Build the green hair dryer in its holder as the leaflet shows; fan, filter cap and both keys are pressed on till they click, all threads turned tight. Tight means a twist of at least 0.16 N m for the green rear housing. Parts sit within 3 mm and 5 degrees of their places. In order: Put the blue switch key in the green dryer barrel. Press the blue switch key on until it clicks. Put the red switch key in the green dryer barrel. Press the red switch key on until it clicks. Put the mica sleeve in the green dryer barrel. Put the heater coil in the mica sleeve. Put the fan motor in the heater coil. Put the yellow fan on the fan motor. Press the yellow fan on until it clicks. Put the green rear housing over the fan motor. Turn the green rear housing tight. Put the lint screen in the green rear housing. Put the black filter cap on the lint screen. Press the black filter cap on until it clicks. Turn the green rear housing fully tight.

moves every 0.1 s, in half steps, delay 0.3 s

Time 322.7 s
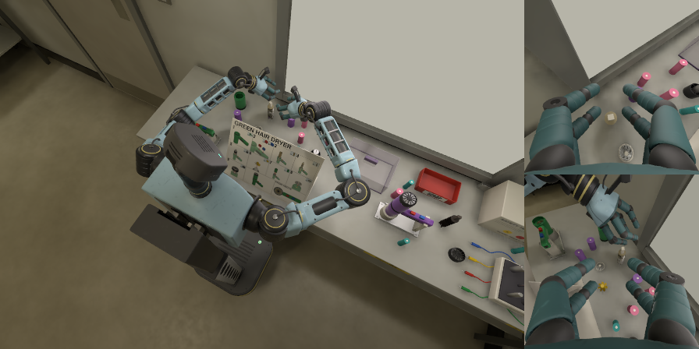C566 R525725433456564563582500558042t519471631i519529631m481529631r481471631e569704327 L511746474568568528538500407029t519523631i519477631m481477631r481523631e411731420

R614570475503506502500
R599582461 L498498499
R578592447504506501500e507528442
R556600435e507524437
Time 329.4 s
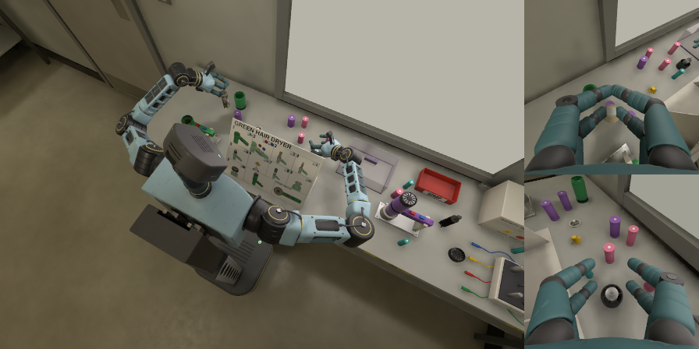C566 R560764413459560568586500552042t519471631i519529631m481529631r481471631e572717300 L453726464565568534547500412000t519506628i519494627m481487630r481512630e363725410

L371510473500494503500t500489495i500515493m500520490r500480491
L382514476500492503500t500481489i500527483m500531481r500469481
L402512479t500480488i500530480m500536476r500465476
L433508485t500486492i500522486m500532480r500468480
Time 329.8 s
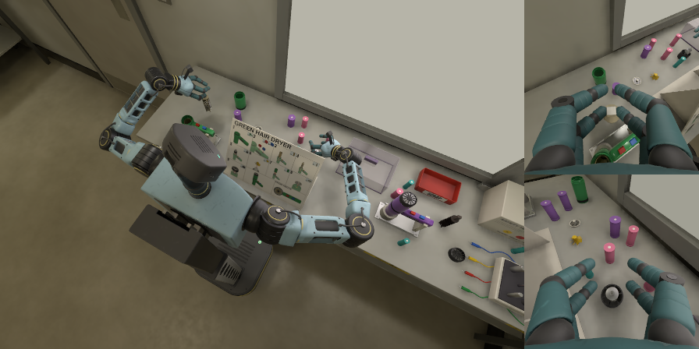C566 R560764413459560568586500552042t519471631i519529631m481529631r481471631e572717300 L432726459565567536549500413005t519510629i519488629m481487631r481513631e349726396

L463504492t500493496i500513492m500524487r500477487
Lt500499500i500504498m500515493r500485493
Lt500505502i500495502m500506498r500495498
Lt500507503i500491503m500502499r500498499
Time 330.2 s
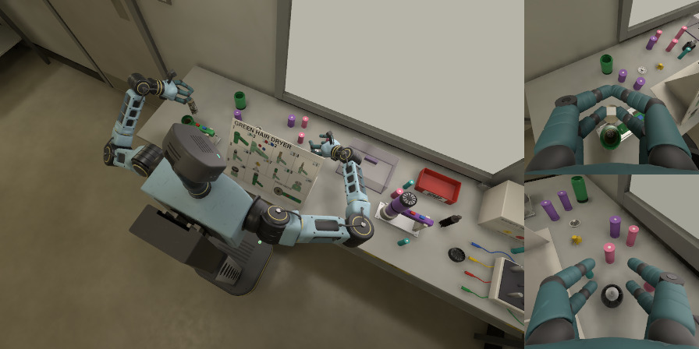C566 R560764413459560568586500552042t519471631i519529631m481529631r481471631e572717300 L417727457563568538551500414000t519505627i519495626m481488630r481512630e349736386

Lr500498499
Lt500495498i500508497m500516493r500484493
Lt500482490i500525485m500531482r500470482
Lt500473482i500537471m500542467r500458468
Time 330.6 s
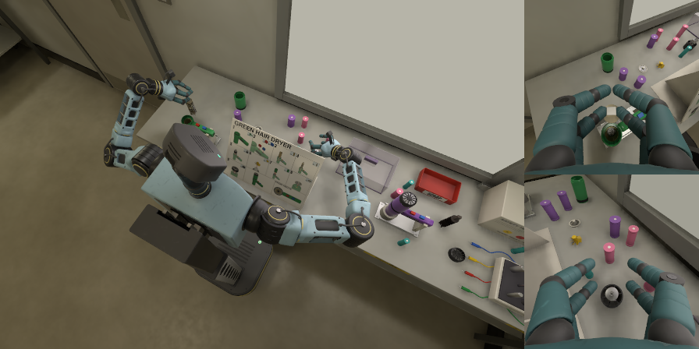C566 R560764413459560568586500552042t519471631i519529631m481529631r481471631e572717300 L416728457563568538551500414004t519510629i519490628m481486631r481513630e349737385

Lt500481487i500528478m500539471r500462472
Lt500487493i500519487m500532480r500469480
Lt500493496i500511493m500524486r500476487
Lt500499500i500502499m500516493r500485493
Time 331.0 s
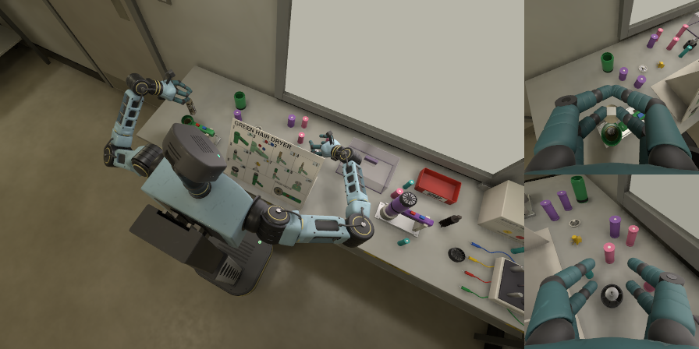C566 R560764413459560568586500552042t519471631i519529631m481529631r481471631e572717300 L416728457563568538551500414000t519505626i519496625m481488630r481511630e349737385

Lt500506503i500493503m500506498r500494498
Lt500508503i500489504m500502499r500498499
Lr500498499
Lt500494497i500509496m500518492r500483492
L501498496t500480489i500528482m500533479r500467480
Lt500471480i500540467m500543464r500457464
Lt500478484i500531473r500458465
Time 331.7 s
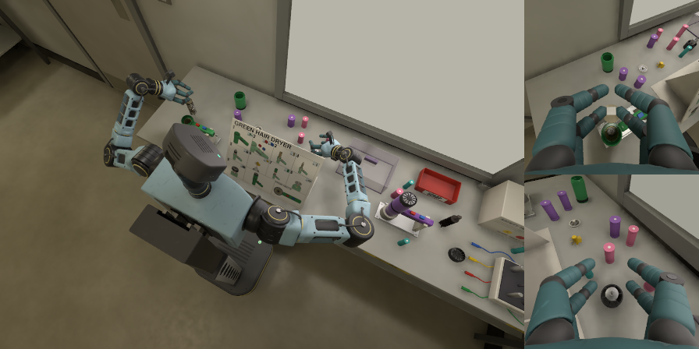C566 R560764413459560568586500552042t519471631i519529631m481529631r481471631e572717300 L416728457563568538551500414009t519512629i519487629m481486631r481513630e349737385

Lt500484490i500524482m500537473r500463473
Lt500490494i500516489m500531481r500470481
Lt500496498i500508495m500523488r500477488
Lt500501501i500499500m500514494r500486494
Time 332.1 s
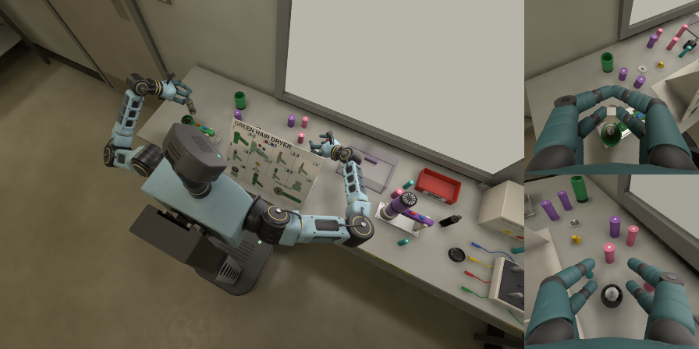C566 R560764413459560568586500552042t519471631i519529631m481529631r481471631e572717300 L416727457563568538551500414000t519506626i519496624m481488630r481512630e349737385

Lt500507503i500490504m500505498r500496498
Lt500509504i500488505m500502499r500498499
L497500498i500490504r500498499
L481504488t500491496i500513494m500521490r500479490
L466508478t500476486i500533477m500537475r500463475
L453512469499500502500t500470479i500540466m500544463r500456463
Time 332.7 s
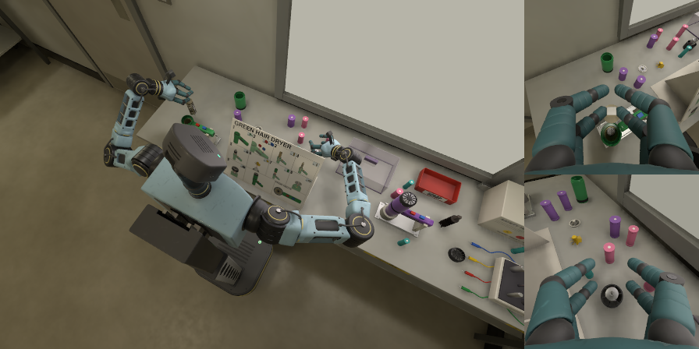C566 R560764413459560568586500552042t519471631i519529631m481529631r481471631e572717300 L416727457563568538551500414009t519513629i519487628m481487630r481513630e349737385

L450518466t500480486i500528477m500541467r500459467
L463528476t500486492i500520486m500535476r500465476
L478536486t500492495i500512492m500528483r500473483
L492536494t500498499i500504498m500520490r500481490
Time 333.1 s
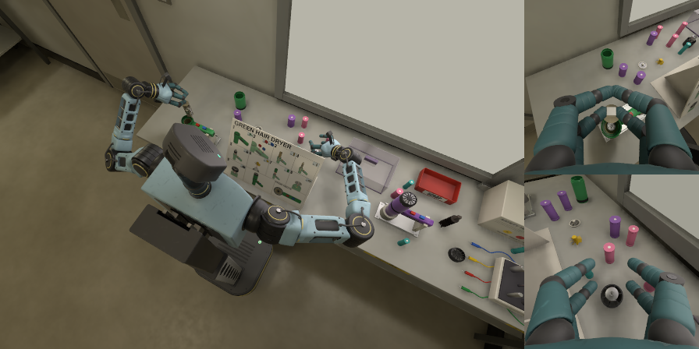C566 R560764413459560568586500552042t519471631i519529631m481529631r481471631e572717300 L411729454563568538551500414000t519505625i519496623m481488630r481511630e350740381

L497528498t500504502i500495502m500511495r500489495
L498522499t500509504i500487505m500502499r500498499
L498518499i500488505
L500512497t500500501i500500501m500511496r500489496
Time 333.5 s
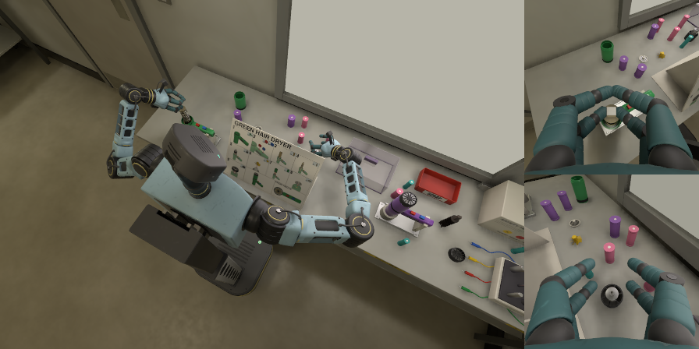C566 R560764413459560568586500552042t519471631i519529631m481529631r481471631e572717300 L407735451562569537551500414000t519507626i519495624m481488630r481512630e351744375

L500506497t500482491i500524487m500530483r500471483
Lt500471481i500540469m500543466r500458466
Lt500474482i500535471m500543464r500457464
Lt500483489i500525481m500538471r500462472
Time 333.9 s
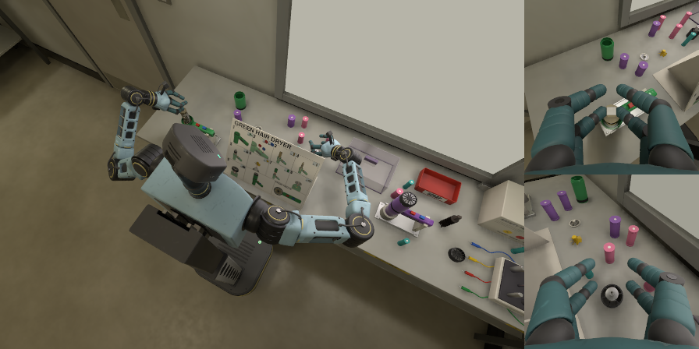C566 R560764413459560568586500552042t519471631i519529631m481529631r481471631e572717300 L407737452562569537551500414008t519512629i519487628m481487630r481513630e352745373

Lt500489494i500517489m500531480r500469480
Lt500495497i500509495m500524487r500476487
Lt500500501i500501500m500515493r500485493
Lt500506503i500491504m500506498r500494498
Lt500509504i500488505m500502499r500498499
Lt500507503
Lt500492496i500511494m500521490r500480490
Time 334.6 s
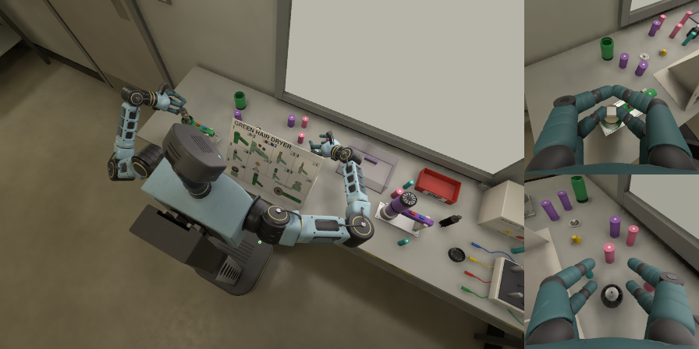C566 R560764413459560568586500552042t519471631i519529631m481529631r481471631e572717300 L407738451562569537551500414000t519507627i519495625m481488630r481512630e352745373

Lt500476486i500532478m500537475r500463475
Lt500470479i500540467m500544463r500456464
Lt500478484i500530474r500457464
L500504497t500484490i500523483m500537472r500463473
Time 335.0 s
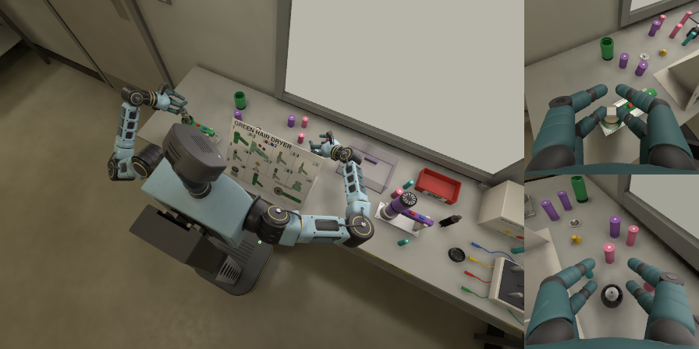C566 R560764413459560568586500552042t519471631i519529631m481529631r481471631e572717300 L407738451562569537551500414001t519509628i519491626m481488630r481512630e352745373

L500520497t500490494i500515490m500531480r500470481
L500538497t500496498i500507496m500523487r500477488
L498552499t500502501i500499501m500515493r500486494
L498558499t500508504i500490505m500505498r500495499
L498562499t500509504i500487505m500502499r500498499
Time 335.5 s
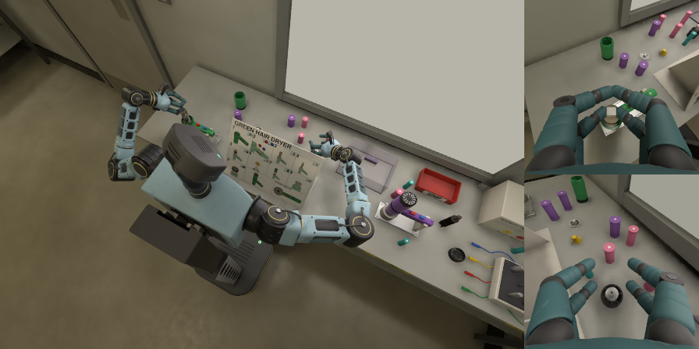C566 R560764413459560568586500552042t519471631i519529631m481529631r481471631e572717300 L407739451562569537551500414000t519506626i519496623m481488630r481512630e352746373

L500562497t500505502i500492503m500505498r500496498
L500558497t500487494i500516491m500525487r500476487
L500550497t500473484i500536475m500540471r500461471
L498538499t500471481i500539469m500543464r500457464
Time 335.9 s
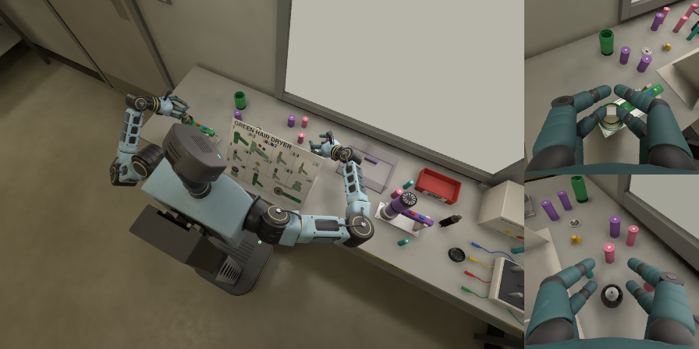C566 R560764413459560568586500552042t519471631i519529631m481529631r481471631e572717300 L407748452562569537551500414006t519512629i519489627m481487630r481513631e354748368

L498526499t500479485i500529475m500541466r500458466
L498514499t500490493i500517488m500530480r500469480
Lt500507502i500494503m500508496r500492496
Lt500518505i500480507m500493501r500506501
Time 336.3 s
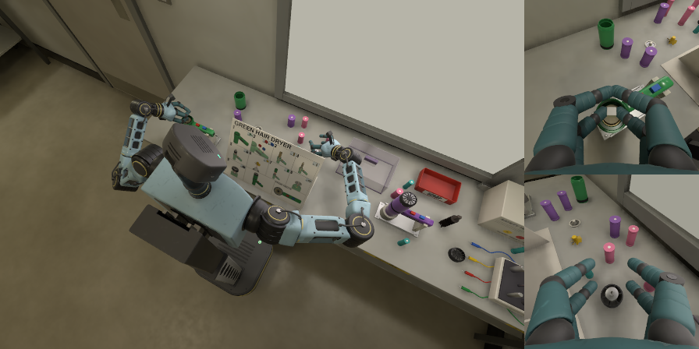C566 R560764413459560568586500552042t519471631i519529631m481529631r481471631e572717300 L408757452562569537551500414000t519506626i519496623m481489630r481512630e355750364

L500500497t500518505i500479507m500492501r500508501
Lt500512503i500484505m500492501r500508501
Lt500503501i500493502m500495501r500505501
Li500499501m500499500r500501500
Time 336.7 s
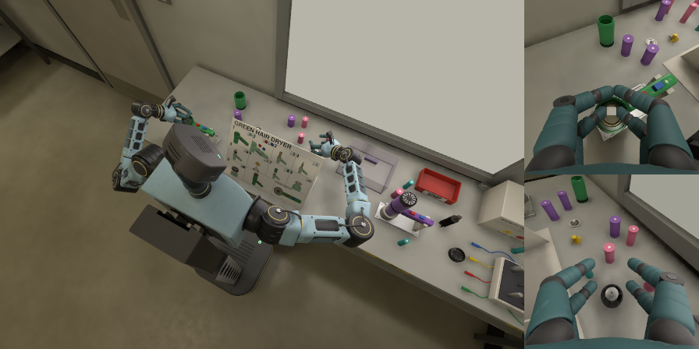C566 R560764413459560568586500552042t519471631i519529631m481529631r481471631e572717300 L407759452562569537551500414003t519512628i519493625m481487630r481513630e355751363

Lt500498500
Lt500498500i500502501r500499500
Lt500498500
hold
Lt500499500i500501500
R500510497 Lt500499500i500501500
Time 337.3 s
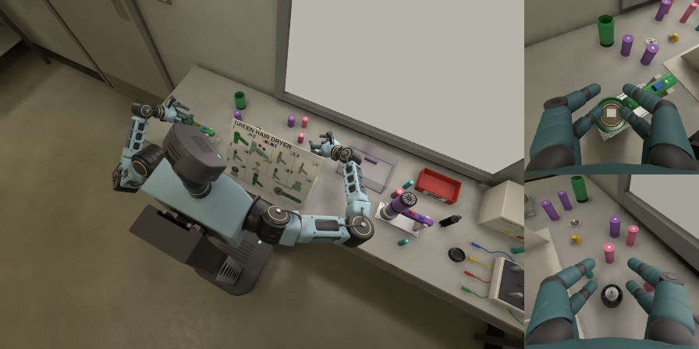C566 R560764413459560568586500552042t519471631i519529631m481529631r481471631e572717300 L408759451562569537551500414027t519522631i519478631m481480631r481519631e355751363

R500528497
R501548496 Lt500499500i500501500
R501560496 Lt500499500i500501500
R501558496
R498550496
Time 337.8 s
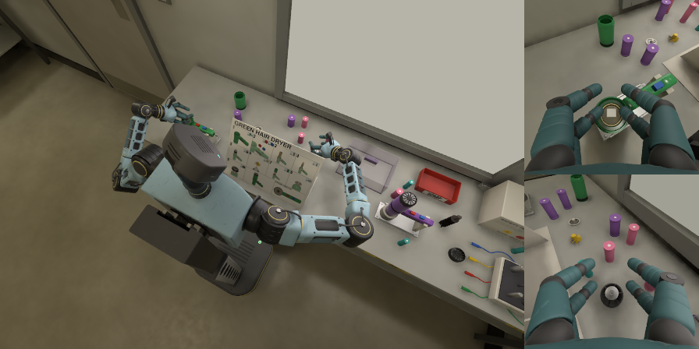C566 R560767412459560568586500552042t519471631i519529631m481529631r481471631e571717301 L407759451562569537551500414024t519520631i519480631m481480631r481519631e355751363

R498538496
R498528499
hold
R498508499
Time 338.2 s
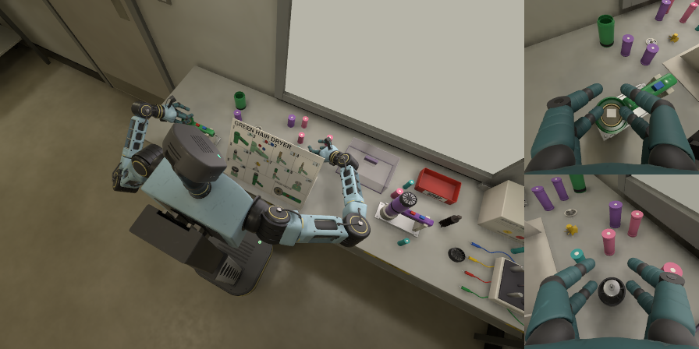C566 R560776412458560568586500552042t519471631i519529631m481529631r481471631e570721302 L408759451562569537551500414022t519519631i519480631m481480631r481519631e355751363

hold
R500500497t500502500i500498500m500498500r500503500
Rt500510500i500490500m500491500r500510500
Rt500511498i500483496m500483496r500517496
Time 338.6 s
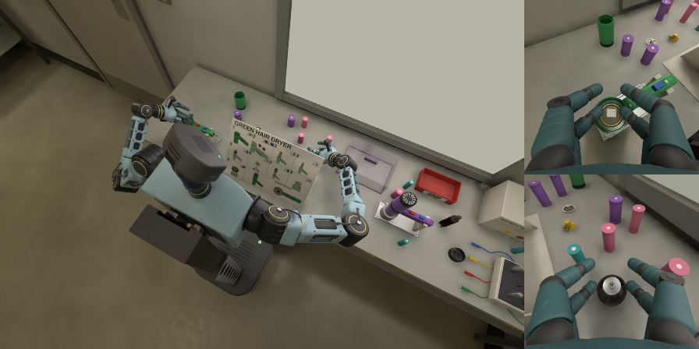C566 R560779412459560568586500552042t519471631i519529631m481529631r481471631e570723303 L408759451562569537551500414022t519519631i519480631m481480631r481519631e355751363

Rt500505500i500495500m500495500r500505500
Rt500504500i500496500m500496500r500504500
Rt500508498i500488497m500486496r500514496
Rt500521490i500469484m500467483r500533483
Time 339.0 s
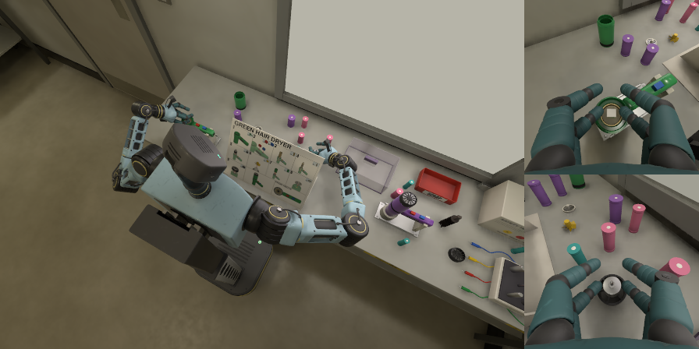C566 R560779412459560568586500552023t519480630i519519630m481520630r481480630e570723302 L408759451562569537551500414022t519519631i519481631m481480631r481519631e355751363

Rt500527485i500460473m500458472r500542472
Rt500516491i500476483m500464478r500536478
Rt500490506i500516507m500499501r500501501
Rt500489506i500517507
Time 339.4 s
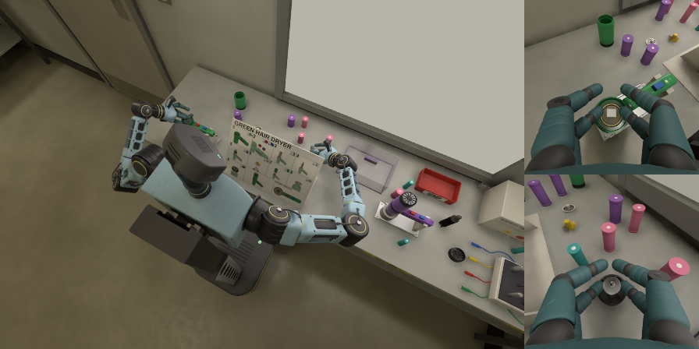C566 R560779412459560568586500552000t519492626i519503625m481518630r481482630e570723302 L408759451562569537551500414022t519519631i519481631m481480631r481519631e355751363

hold
hold
hold
Ri500501501m500496500r500504500
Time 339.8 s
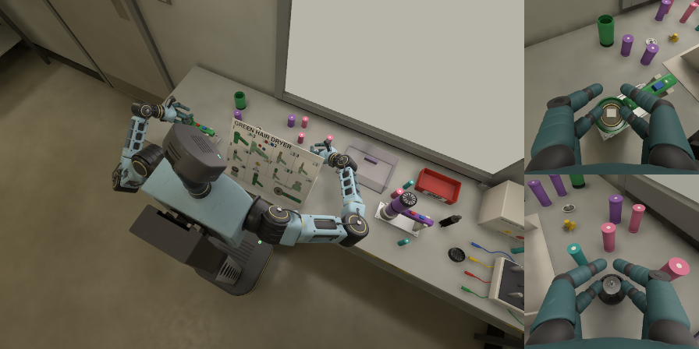C566 R560779412459560568586500552012t519484630i519513629m481520631r481480632e570723302 L407759451562569537551500414022t519519631i519481631m481480631r481519631e355751363

Rr500505499
R501500498t500501500i500499500m500495499
Ri500499500
Rm500494498r500506498
hold
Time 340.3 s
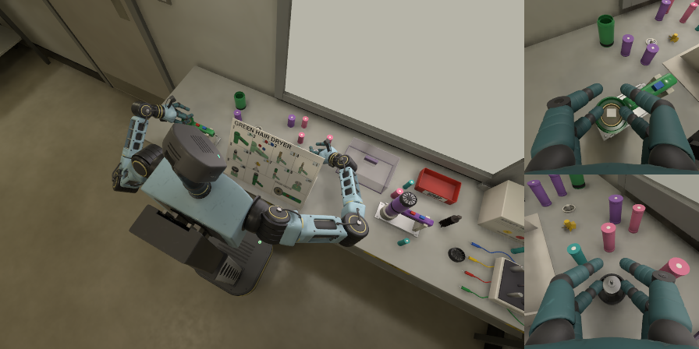C566 R560779412459560568586500552021t519481631i519519631m481520632r481480632e570723302 L407759451562569537551500414022t519519631i519481631m481480631r481519631e355751363

Rm500494498
Rr500507498
Rm500493498 L498498499
R498488499r500507497 L498482499
R498472499r500508497 L500458497t500501500i500499500m500499500r500501500
R498460499 L521446496500506497500
R500456497m500492497 L549450493500514497500
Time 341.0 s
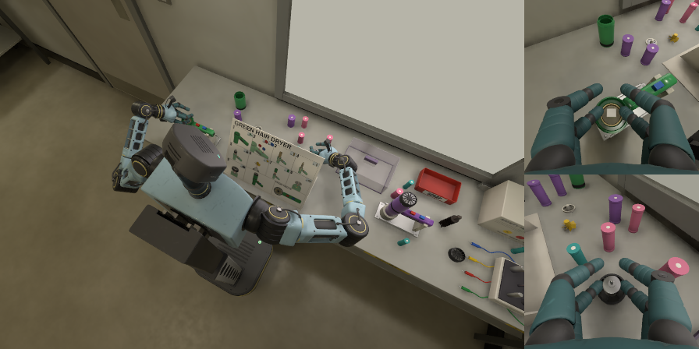C566 R561779412459560568586500552019t519482631i519518631m481519632r481480632e570723303 L407759451562569537551500414022t519519631i519481631m481480631r481519631e355751363

R500466497r500508497 L585472488500526497500r500501500e501492554
Rm500491497r500509497 L614494488501534496500
L631510486499540494500
Rm500491497 L639516485501542493500
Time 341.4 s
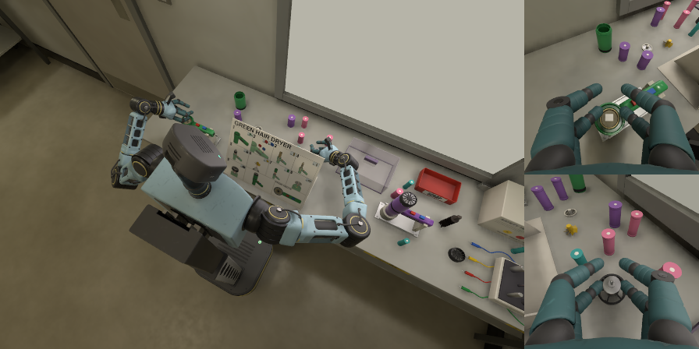C566 R561774412459560568586500551019t519482631i519518631m481519632r481481631e570721301 L410752451564569535549499413024t519520631i519480631m481480631r481520631e354749367

Rr500510497 L640518483501542493500e531498577
Rm500490497 L640520483501542493500e544502580
L640520483502542494500e560508583
Rr500511497 L642520484502542494500e574512581
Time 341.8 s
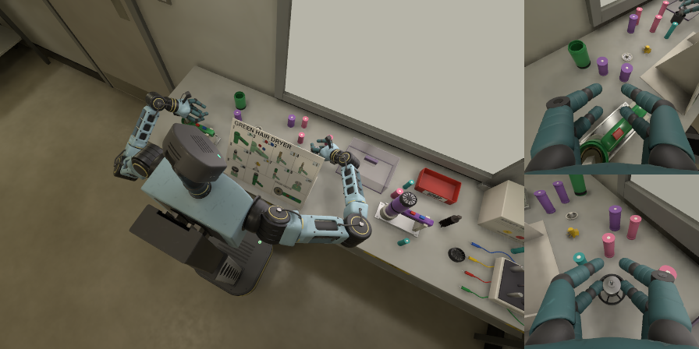C566 R561772412459560568586500552019t519482631i519518631m481519631r481481631e571720301 L431752449571567521530499405024t519520631i519480631m481480631r481520631e356748378

L642518484502542494500e590514576
Rm500489496 L642518484501542493500e604514572
Rr500512496 L643518483501542493500e615512565
L643520483501542493500e622508558
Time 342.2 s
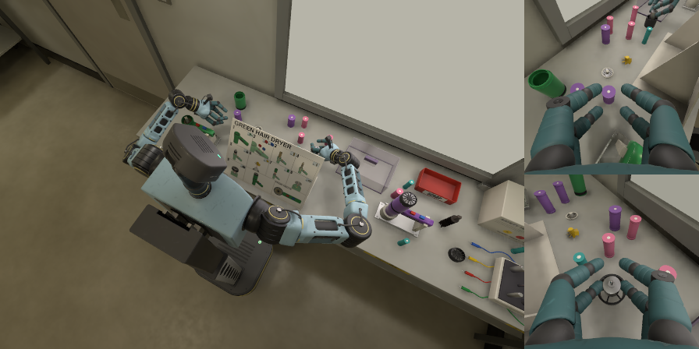C566 R561772412459560568586500552019t519482631i519518631m481519631r481481631e571720301 L454755446576565504507498400024t519520631i519480631m481480631r481520631e364748391

Rm500489496 L643526480502540494500e624504546
Rm500488496 L640532477502534494500e622500535
Rr500513496 L633544473502528494500
L624552468502520497500
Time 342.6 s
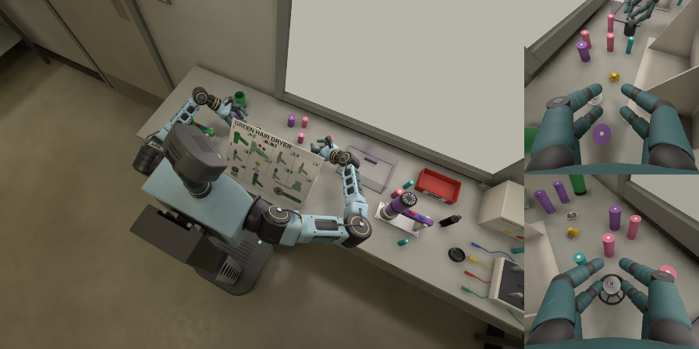C566 R561772412459560568586500552019t519482631i519518631m481519631r481481631e571720301 L477759443577563486483498401024t519520631i519480631m481480631r481520631e382751402

L603552469502512497500
Rm500487496 L578546472501506498500
Rr500514495 L548532481501502498500
L524518489
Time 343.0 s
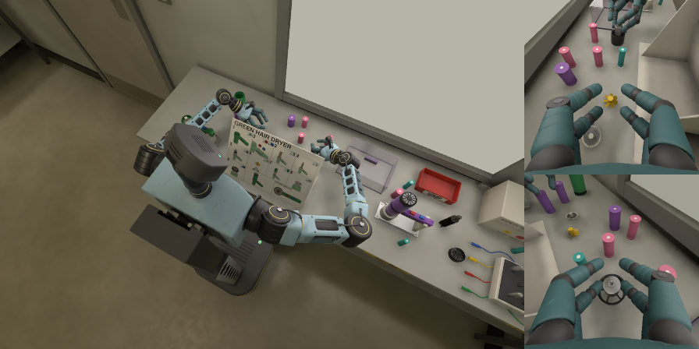C566 R561772412459560568586500552019t519482631i519518631m481519631r481481631e571720301 L499765439575561472466499406024t519520631i519480631m481480631r481520631e401750406

hold
hold
Rm500486495r500515495
hold
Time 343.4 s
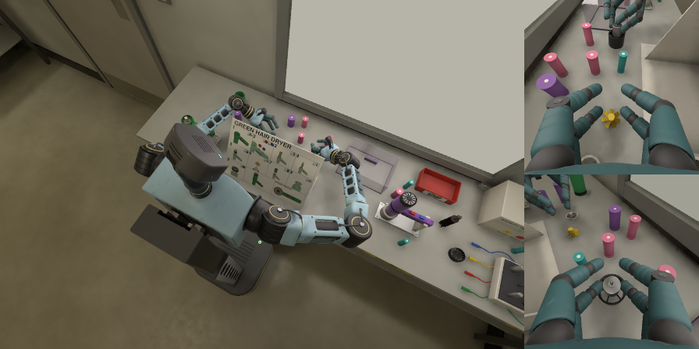C566 R561772412459560568586500552019t519482631i519518631m481519631r481481631e571720301 L510772435574560471463499407024t519520631i519480631m481480631r481520631e408751405

hold
Rm500485495
hold
Rr500516494
hold
Rm500484495
hold
Rm500484494
Rr500517494
Rm500483494
R496496499 L496498499
L494498501
hold
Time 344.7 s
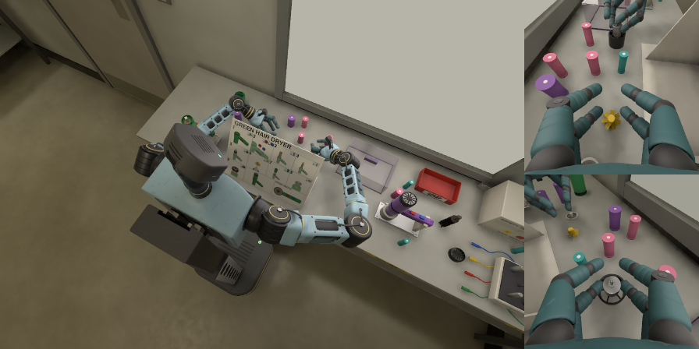C566 R561772412459560568586500552019t519482631i519518631m481519631r481481631e571720301 L510772435574560471464500407024t519520631i519480631m481480631r481520631e409751405

hold
Rm500483493r500518493
Rm500482493
L498500499
L498504499
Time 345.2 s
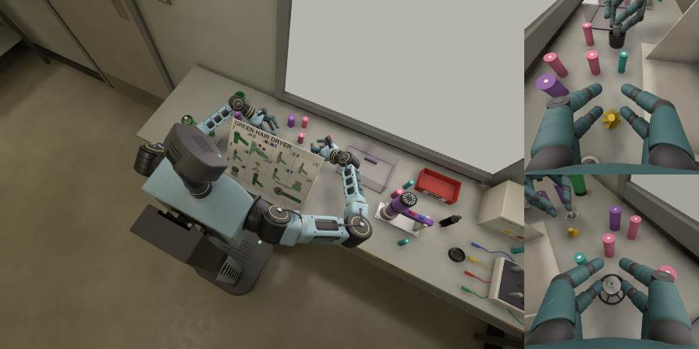C566 R561772412459560568586500552019t519482631i519518631m481519631r481481631e571720301 L510772435574560471464500407024t519520631i519480631m481480631r481520631e408751405

Rr500519493 L498520499
L500538497
L500554497
Rm500481493 L498560496
L497556498e510512485
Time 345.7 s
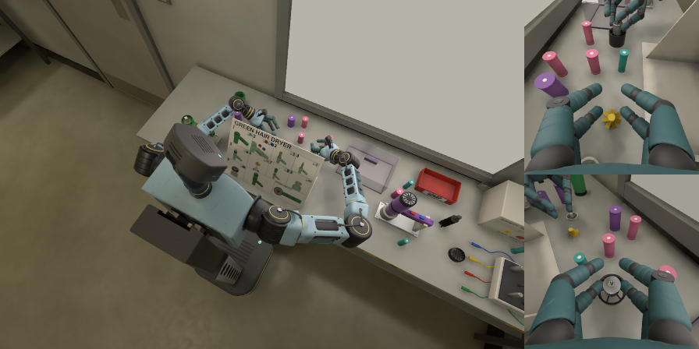C566 R561772412459560568586500552019t519482631i519518631m481519631r481481631e571720301 L510774435574560471464500407024t519520631i519480631m481480631r481520631e408751405

Rm500481492r500520492 L496544499
L497532500
L498522499
hold
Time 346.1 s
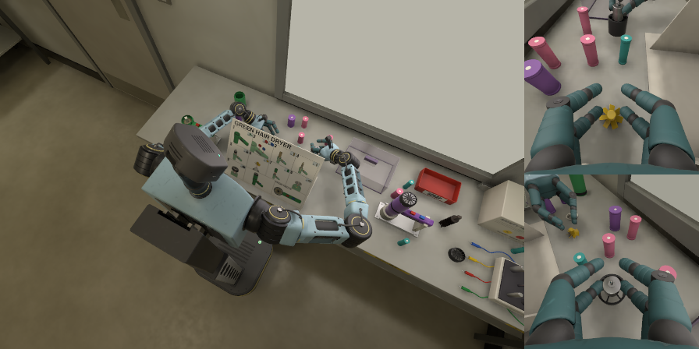C566 R561772412459560568586500552019t519482631i519518631m481519631r481481631e571720301 L510783435574560471463500407024t519520631i519480631m481480631r481520631e409753403

hold
Rm500480492
Rr500521492 Lt500495500i500505500m500505500r500495500
hold
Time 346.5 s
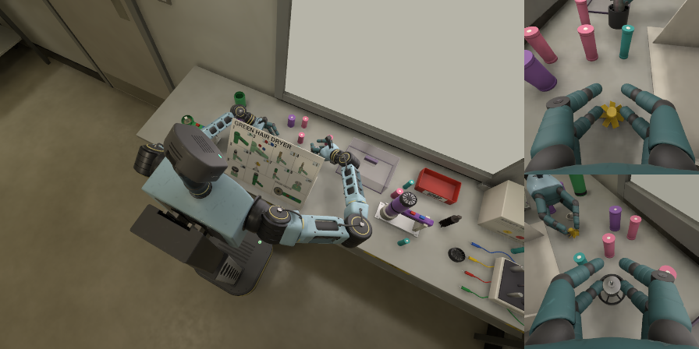C566 R561772412459560568586500552019t519482631i519518631m481518631r481481631e571720301 L510787435574560471464500407024t519520631i519480631m481480631r481520631e410753402

Rr500521491 Lt500495500i500505500
Lt500495500i500505500m500505500r500495500
Lt500496500i500505500m500505500r500495500
Rr500522491 Lt500499499i500502499m500502499r500498499
Rm500479491 Lt500494497i500512495m500512495r500488495
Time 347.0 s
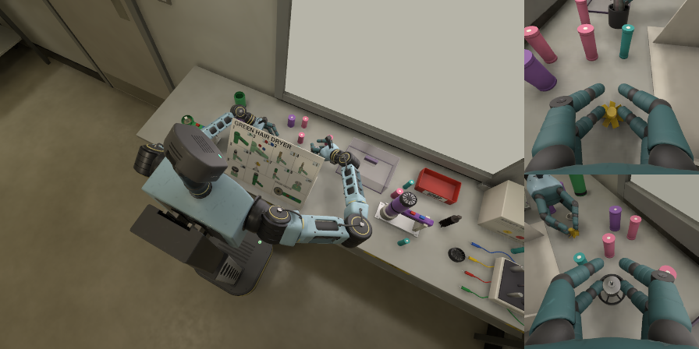C566 R561772412459560568586500552019t519482631i519518631m481518631r481481631e571720301 L510787435574560471464500407015t519516631i519484631m481484631r481516631e410753402

Lt500487494i500521489m500522489r500478489
Lt500483491i500526485m500528484r500472484
Lm500529483r500471483
Lt500493497i500511494m500520490r500479490
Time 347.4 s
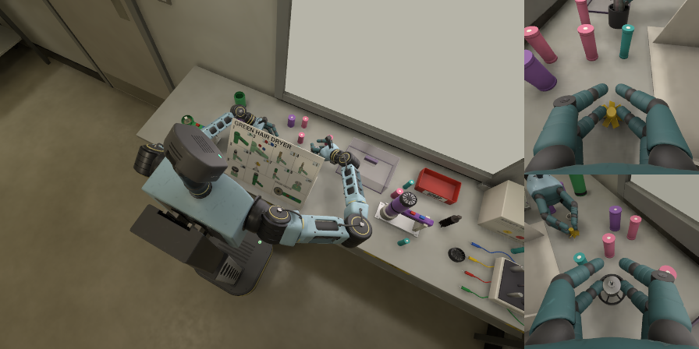C566 R561772412459560568586500552019t519482631i519518631m481518631r481481631e571720301 L510787435574560471464500407007t519512630i519489630m481486631r481514631e410753402

Lt500501500i500501499m500510496r500489495
Rr500523490 Lt500507502i500492502m500502499r500498499
Rm500478491
Lt500503502i500495502m500504499r500495499
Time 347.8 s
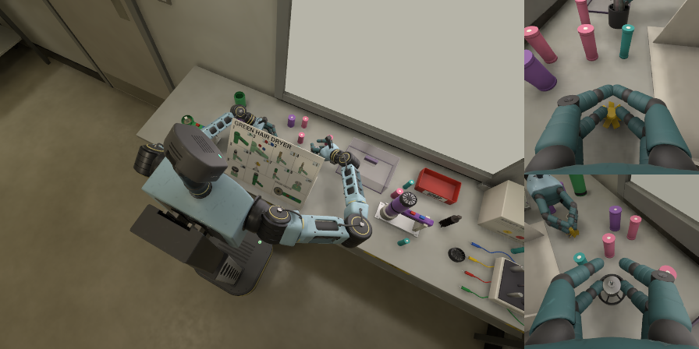C566 R561772412459560568586500552019t519482631i519518631m481518631r481481631e571720301 L510787435574560471464500407000t519507628i519496627m481487630r481513630e410753402

Lt500491496i500512494m500519491r500480491
Lt500479488i500529481m500534479r500466478
Lt500474483i500536472m500541469r500458468
Rm500478490r500524490 Lt500483489i500525481m500537475r500463474
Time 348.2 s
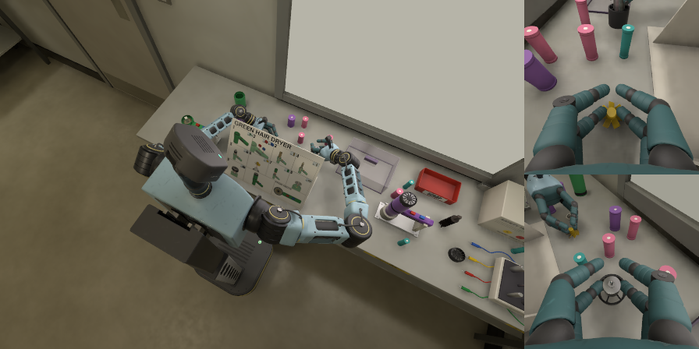C566 R561772412459560568586500552019t519482631i519518631m481518631r481481631e571720301 L510787435574560471464500407006t519513630i519490629m481486630r481514631e410753402

Lt500489494i500517488m500530482r500470482
Rm500477490 Lt500495497i500509494m500522489r500478489
Lt500502501i500500499m500513495r500487495
Rr500524489 Lt500508503i500490503m500503499r500497499
Lt500508503i500489504m500502499r500498499
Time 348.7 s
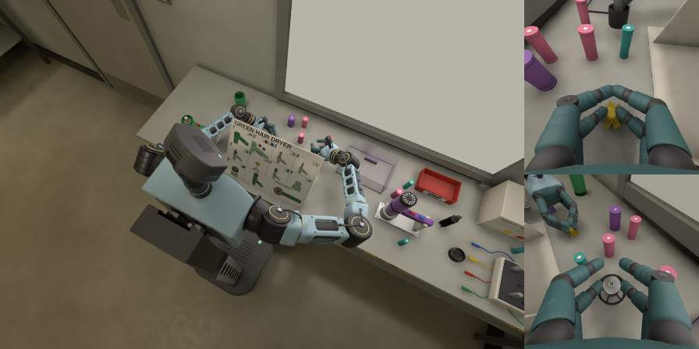C566 R561772412459560568586500552019t519482631i519518631m481518631r481482631e571720301 L510787435574560471464500407000t519507627i519496626m481487630r481513630e410753402

Rr500525489 Lt500504502i500494503m500504499r500495498
Lt500488494i500516492m500523488r500476488
Lt500475485i500534476m500538473r500461473
Lt500472481i500538468m500544464r500456464
Rm500476490 Lt500481488i500527478m500540470r500460469
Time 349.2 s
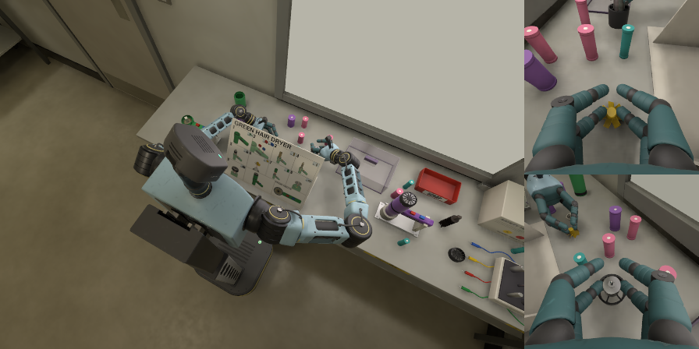C566 R561772412459560568586500552019t519482631i519518631m481518631r481482631e571720301 L510787435574560471464500407010t519514630i519488629m481486630r481514631e410753402

Lt500488493i500519486m500533479r500466478
Lt500493497i500512493m500526486r500474485
Lt500499500i500503498m500517492r500482491
Rm500476489r500526488 Lt500506502i500494502m500508497r500491496
